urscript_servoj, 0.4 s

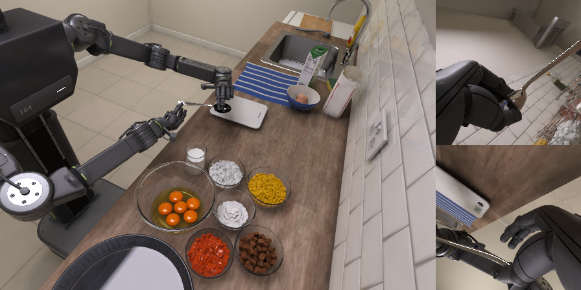R joints 64 11 -86 91 -74 18 -37, 448 239 123, 5 92 39, -8 39 -92, 30, tips 12 18 104, 20 61 105, 5 61 105, -8 34 55, -18 33 50. L joints 34 53 -26 71 157 -65 -98, 572 294 143, 44 -77 -47, -13 46 -88, 1, tips 13 -31 104, 20 -45 105, 6 -45 106, -8 -36 47, -18 -35 42. Torso joints 743. Camera 798 -340 664, -22 65 -73, 90 42 10
servoj([1.1239, 0.1968, -1.4939, 1.5816, -1.2940, 0.3117, -0.6505]) # right
rq_move(160) # right
set_thumb([0.012, 0.018, 0.104]) # right
set_index([0.020, 0.061, 0.105]) # right
set_middle([0.005, 0.061, 0.105]) # right
set_ring([-0.008, 0.034, 0.055]) # right
set_little([-0.018, 0.033, 0.050]) # right
servoj([0.5941, 0.9337, -0.4552, 1.2415, 2.7335, -1.1374, -1.7083]) # left
rq_move(251) # left
set_thumb([0.013, -0.031, 0.104]) # left
set_index([0.020, -0.045, 0.105]) # left
set_middle([0.006, -0.045, 0.106]) # left
set_ring([-0.008, -0.036, 0.047]) # left
set_little([-0.018, -0.035, 0.042]) # left
set_torso([0.743])

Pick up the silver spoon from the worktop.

servoj([1.1560, 0.1592, -1.5102, 1.5528, -1.3050, 0.3069, -0.6120]) # right
rq_move(159) # right
set_thumb([0.012, 0.018, 0.105]) # right
set_middle([0.005, 0.060, 0.105]) # right
rq_move(254) # left
set_thumb([0.015, -0.045, 0.100]) # left
set_index([0.019, -0.041, 0.104]) # left
set_middle([0.005, -0.039, 0.102]) # left
set_ring([-0.008, -0.036, 0.046]) # left
